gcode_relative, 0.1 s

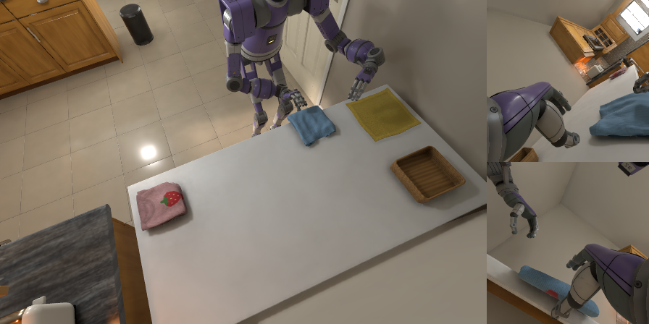R 402 4 825, 98 -2 -21, 21 0 98, 83, tips 15 -3 125, 21 94 128, 4 97 125, -13 96 121. L 518 188 932, 38 -55 -74, -42 61 -67, 48, tips 15 -15 125, 21 -78 125, 4 -78 125, -12 -79 122. Base. Camera 1088 -532 1833, -46 11 -88, 39 92 -9

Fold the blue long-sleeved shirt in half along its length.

T1 G91 G1 X4.7 Y-0.1 Z-1.0 A0.0 B0.0 C0.0 S77.1
T1 M100 (thumb) 0.0 1.5 -0.3
T1 M100 (middle) 0.2 -2.2 0.1
T1 M100 (ring) 0.0 -1.5 0.0
T2 G91 G1 X0.0 Y0.0 Z0.0 A0.0 B0.0 C0.0 S48.0
